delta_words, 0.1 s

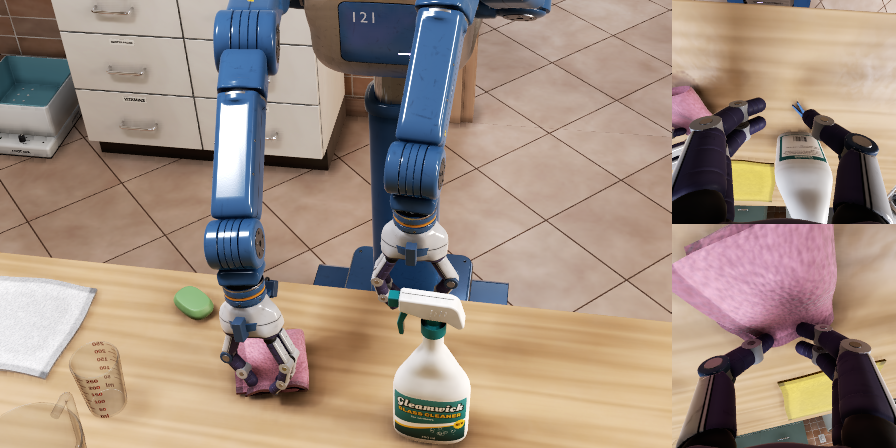R -158 1084 902, 9 97 -21, 95 -14 -28, 24, tips 0 -20 144, 12 21 146, -12 20 146. L 69 987 967, 0 100 0, 98 0 -19, 40, tips 0 30 145, 12 -28 147, -12 -28 147. Camera 1113, -3 66 75, 100 5 0

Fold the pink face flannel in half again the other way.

R left 3 down 3 tipnear 1 tipright 2 close 16t500508497i500492497m500493499 L near 1 close 1t500500500i500500500m500500501
